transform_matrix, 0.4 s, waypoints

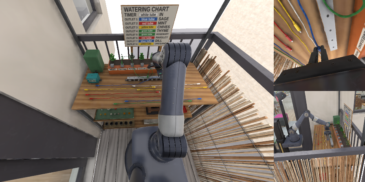R 602 -101 85, -1 -34 -94, 100 -5 0, 12. Base. Camera 14 150 697, 58 -3 -81, -4 -100 0
matrix: 0.050 0.999 -0.014 0.602 0.939 -0.052 -0.339 -0.101 -0.339 0.003 -0.941 0.085; gripper: 0.012
base: 0.000 0.000 0.000

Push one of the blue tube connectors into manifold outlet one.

matrix: 0.211 0.977 0.026 0.612 0.971 -0.213 0.109 -0.058 0.112 0.002 -0.994 0.125; gripper: 0.000
